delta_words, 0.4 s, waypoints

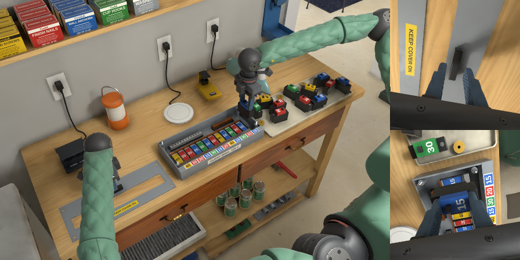R 175 924 1035, 1 100 0, 53 0 -85, 41. L -331 1013 719, 0 100 0, -53 0 85, 28. Base. Camera 1066, -2 72 70, 100 3 0

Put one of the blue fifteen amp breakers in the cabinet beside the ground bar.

R left 5 down 61 near 1 tipaway 0 close 9 L right 1 up 1 away 1 tipaway 0 B500500500
